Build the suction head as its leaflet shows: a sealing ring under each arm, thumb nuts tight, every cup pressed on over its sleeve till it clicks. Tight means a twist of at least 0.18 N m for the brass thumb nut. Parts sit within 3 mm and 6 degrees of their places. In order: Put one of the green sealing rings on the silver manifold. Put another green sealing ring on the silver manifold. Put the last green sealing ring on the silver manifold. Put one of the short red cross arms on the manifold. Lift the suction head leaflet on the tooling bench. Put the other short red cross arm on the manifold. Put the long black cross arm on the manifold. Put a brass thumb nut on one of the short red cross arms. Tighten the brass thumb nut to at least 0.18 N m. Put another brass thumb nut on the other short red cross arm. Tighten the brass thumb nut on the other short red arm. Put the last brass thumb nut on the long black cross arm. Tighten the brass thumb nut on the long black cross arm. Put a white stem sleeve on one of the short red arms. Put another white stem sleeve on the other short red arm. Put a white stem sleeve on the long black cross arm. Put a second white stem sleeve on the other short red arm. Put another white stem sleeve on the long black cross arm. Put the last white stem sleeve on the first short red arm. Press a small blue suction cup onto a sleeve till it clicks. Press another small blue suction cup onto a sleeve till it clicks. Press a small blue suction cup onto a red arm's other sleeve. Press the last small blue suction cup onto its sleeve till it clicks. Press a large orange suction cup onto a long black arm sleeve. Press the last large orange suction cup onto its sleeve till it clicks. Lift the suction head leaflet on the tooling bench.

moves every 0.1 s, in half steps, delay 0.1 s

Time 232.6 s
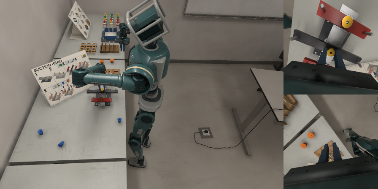C546 R474734613500600500594500466014e547671630 L442758508500600500401500483023e428668443

L503500497499620501500
L503500497499620501500
L501500499499622501500
L501500499499622501500
L501500499499620501500e501490510
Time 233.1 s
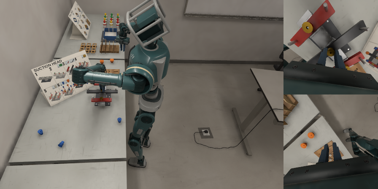C546 R474734613500600500594500466014e547671630 L442758508500600500433500575023e428666444

L500500497499620501500
L500500497499620501500
L500500497499620501500
L499500499499620501500
L499500499499620501500e501490507
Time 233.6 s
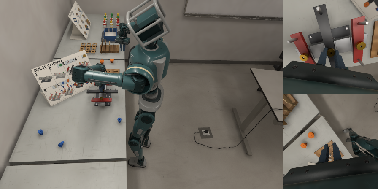C546 R474734613500600500594500466014e547671630 L442758508501600500547499588023e428665444

L499500499499620501500
L500500500499620501500
L500500500499612501500
L500500500500572503500
L500500500500528503500
